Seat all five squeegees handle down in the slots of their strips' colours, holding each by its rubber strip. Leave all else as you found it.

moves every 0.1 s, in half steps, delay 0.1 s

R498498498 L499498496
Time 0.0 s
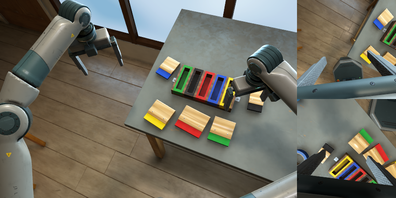C562 R564714349500600500402500479128e607670279 L435685382500600500598500521128e393633309

R496494499500496500500 L493498489
R494490501498492500500 L485498476
R487490506494482497500e486480524 L468498453
R478492513488468496500e476470541 L450498426
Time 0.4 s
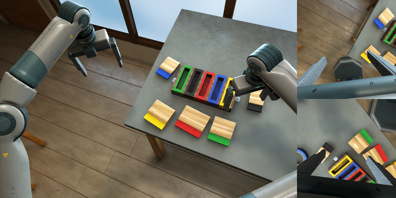C562 R564713349500600499403500476128e607669280 L434685380500600500598500521128e391632308

R466498526485454494500 L438496407
R455504536483444492471 L434498398
R443512549481438489500 L444498411
R434518555482436487500 L459498434
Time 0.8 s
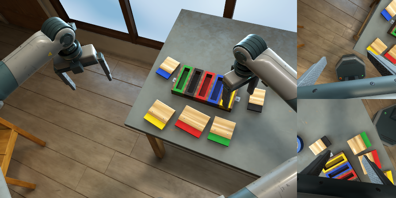C562 R558713354505599490413500450099e601662288 L424685364500600501598500521128e371624300

R426524564484436486500e409444602 L477498460
R422530570488438484500
R417532571490440484500
R413534575490442482500
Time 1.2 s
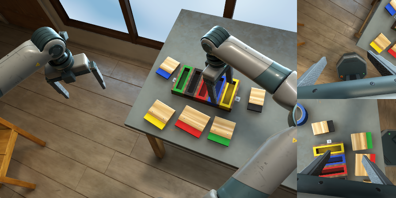C562 R545718366519597484439499421099e586653306 L420685358500600500598500521128e362621295

R411534576492444483500e381488596
R408536578495444481500e376492590
R408536578497444481500e378500580 L497498495
R408538578499444482500e377508574
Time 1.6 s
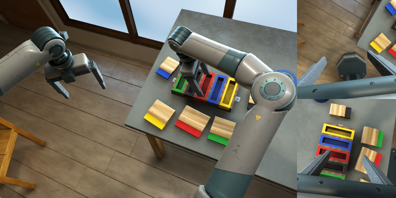C562 R529725380535593488470499405099e566649323 L420685358500600500598500521128e362621295

R408538578501444482500e380514564 L499498496
R410538580503442480500
R410538578505440480500
R413538577505440480500
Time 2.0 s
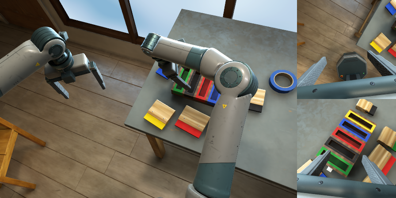C562 R513732394547588501505499400099e544651335 L420685358500600500598500521128e362621295

R415536573507438481500
R422536570509436479500
R428534565513434480500e449536521
R435532558515434482500
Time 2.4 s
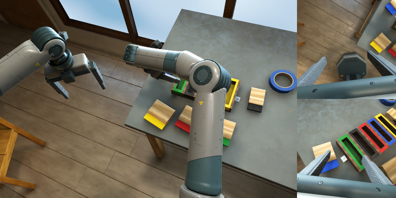C562 R498740407553581523541499409099e528656342 L420685358500600500598500521128e362621295

R447526547516438484500
R460522537514444486500
R472518524512458490500e512524504
R482514516509472495500e515534506
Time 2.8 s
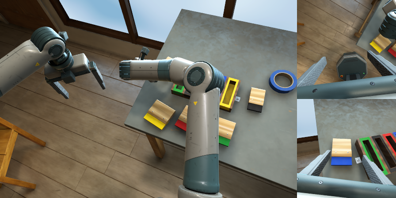C562 R489745415548573548571499430099e524660343 L420685358500600500598500521128e362621295

R491510507506484499500e515534506
Re508518503
R498500498
hold
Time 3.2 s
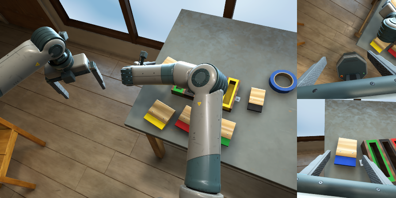C562 R488747417544571555578500437099e527664344 L420685358500600500598500521128e362621295

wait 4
R500496498 L499496496
hold
hold
R499496496 L499498496
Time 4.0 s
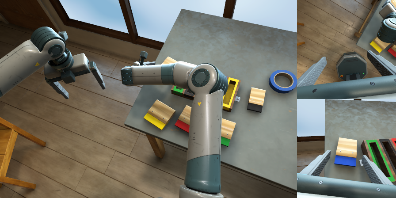C562 R488747417544571555578500437099e527664344 L420685358500600500598500521128e362621295

Le504498501
hold
R500498498
R500508498500500498500
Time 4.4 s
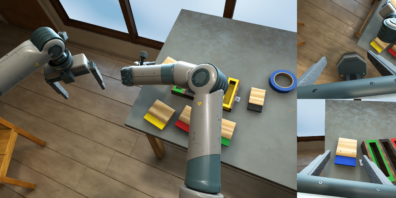C562 R488747417544571555578500437099e527664344 L420685357500600500598500521128e362620294

R500516498
R498528498
R498534498
R500534498
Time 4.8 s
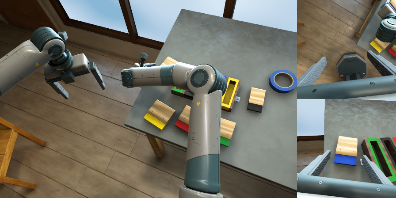C562 R488751417545571555578500437099e526665344 L420685357500600500598500521128e362620294

R500528498
R500518498
R498508498
hold
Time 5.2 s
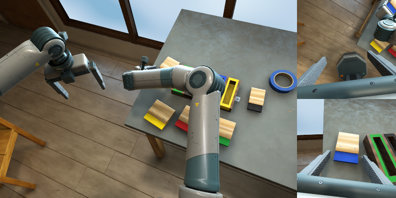C562 R488755417545571555578500437099e526669345 L420685357500600500598500521128e362620294

R500500498
R500500498500500500460
R500500498500500500460
R500498498500500500460
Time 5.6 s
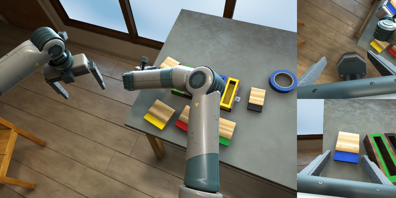C562 R488756417545571555578500437084e526670345 L420685357500600500598500521128e362620294

R500496498500500500481
hold
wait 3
R499486496
R501472496
